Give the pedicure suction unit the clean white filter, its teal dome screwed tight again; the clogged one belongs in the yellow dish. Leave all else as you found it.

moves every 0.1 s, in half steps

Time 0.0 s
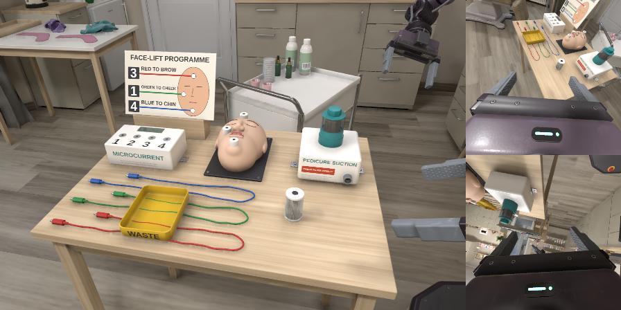C533 R613584466465559428593530479110e699492517 L554572334438555556563492577110e671543302

R502498500 L502498500
B501503498
B505512493
B511524487
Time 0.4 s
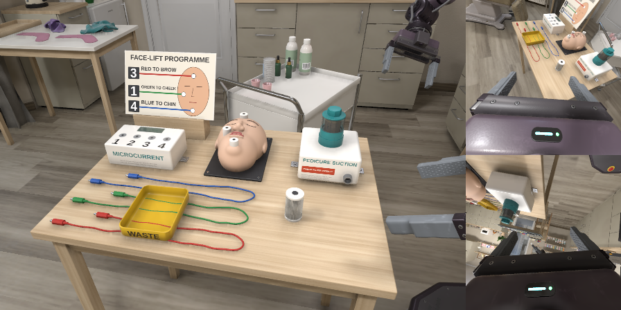C533 R612584466463559428593531478110e699492516 L552571335438555557564493577110e668543301

B516535481
B520544477
B522550474
B524553472
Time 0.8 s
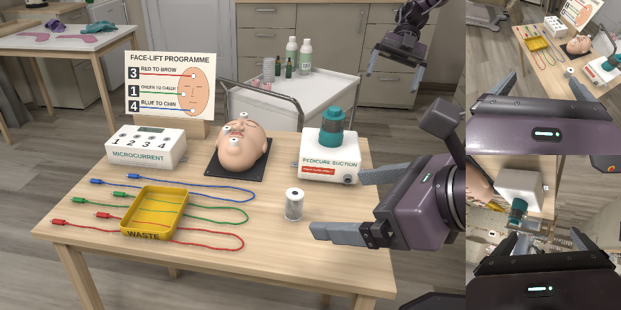C533 R598584460458559431591530471110e690492505 L528572333443555561569492572110e645543292

B524552471
B522549472
B519543476
L509496502 B516536481
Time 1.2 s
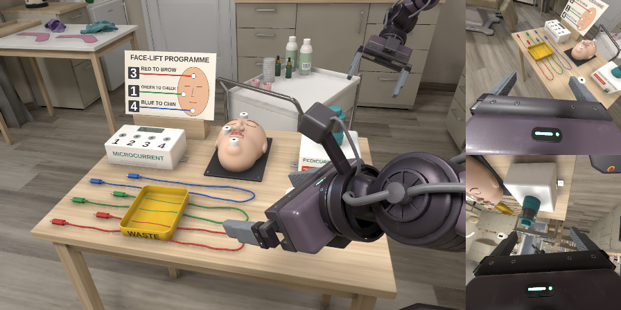C533 R584584456453559435588530464110e680492492 L505572335448555566575492566110e617543285

B512526486
B506514492
hold
hold
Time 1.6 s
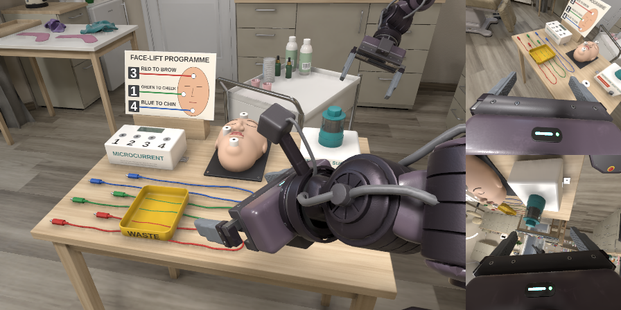C533 R581584455452559435588530462110e676492488 L499572335450555567576492564110e608542283

hold
hold
hold
hold
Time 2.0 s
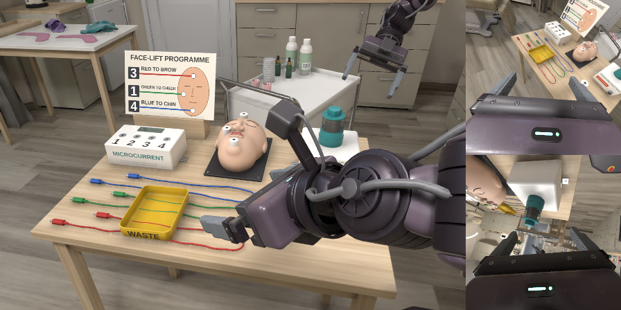C533 R582584455452559435587530462110e676492488 L500572336449555567576492564110e608543283

hold
hold
hold
hold
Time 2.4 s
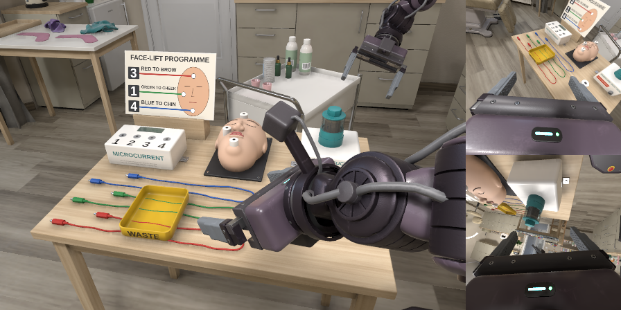C533 R582584455452559435587530462110e676492488 L499572335449555567576492564110e608543282

R502496500497506493460
R500492500492516481500
R502484500488528468500
R504478501483540454500
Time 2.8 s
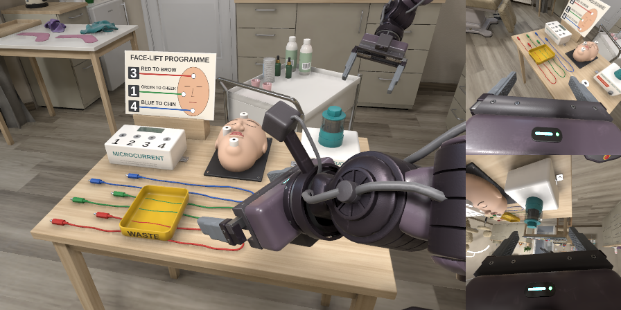C533 R582582455453563439584511447098e677491488 L499572336450555567576492564110e608543283

R504474501479552443500
R505470503476560435500
R505470503476566435500
R502470502478570437500
